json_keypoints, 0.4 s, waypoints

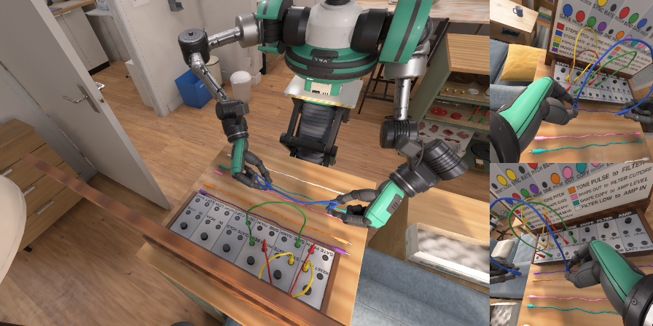R 548 -9 156, -3 81 -58, 92 -20 -33, 0, tips 13 37 124, 16 58 125, 7 44 65, -10 42 58, -21 41 53. L 552 170 161, -4 -82 -57, -93 -18 32, 0, tips 13 -36 124, 16 -57 126, 7 -44 67, -10 -42 59, -21 -41 53. Base. Camera 877 145 635, -57 -37 -73, -46 88 -8
{"right": {"points": [551.3, -106.7, 225.0, 538.3, -7.0, 158.8, 556.7, -11.0, 152.2], "thumb": [13.4, 36.9, 124.0], "index": [16.4, 57.7, 125.4], "middle": [6.7, 44.3, 65.2], "ring": [-9.7, 42.3, 58.4], "little": [-21.1, 40.8, 53.2]}, "left": {"points": [556.3, 268.5, 230.0, 542.4, 168.5, 164.4, 561.0, 172.2, 157.9], "thumb": [13.4, -36.0, 124.5], "index": [16.5, -56.7, 126.2], "middle": [6.6, -44.0, 66.5], "ring": [-10.0, -42.4, 58.9], "little": [-21.3, -40.7, 53.3]}, "base": [0.0, 0.0, 0.000]}

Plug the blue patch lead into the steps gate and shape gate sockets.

{"right": {"points": [613.1, -116.0, 234.5, 592.7, -25.5, 157.8, 612.2, -26.8, 153.6], "thumb": [14.8, 43.1, 122.2], "index": [17.1, 51.7, 123.5], "middle": [6.7, 44.3, 65.8], "ring": [-9.8, 42.4, 57.8], "little": [-20.8, 40.8, 53.4]}, "left": {"points": [596.9, 276.0, 238.0, 575.0, 186.2, 160.8, 594.6, 187.1, 156.9], "thumb": [15.4, -45.0, 121.5], "index": [17.5, -48.2, 123.2], "middle": [6.6, -44.0, 66.2], "ring": [-10.4, -42.2, 58.2], "little": [-21.5, -40.6, 53.1]}, "base": [-0.1, -0.2, 0.000]}
